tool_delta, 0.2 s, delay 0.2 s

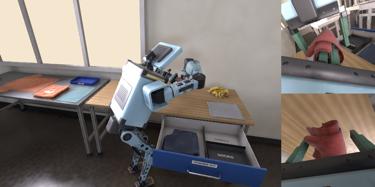R 410 607 1464, -9 99 8, -70 0 -72, 110. L 382 592 1475, 71 5 -70, -62 51 -59, 4. Base. Camera 1031, -1 44 90, 100 3 0

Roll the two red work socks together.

R500500501500500500491 L500500500500500500496 B500500500
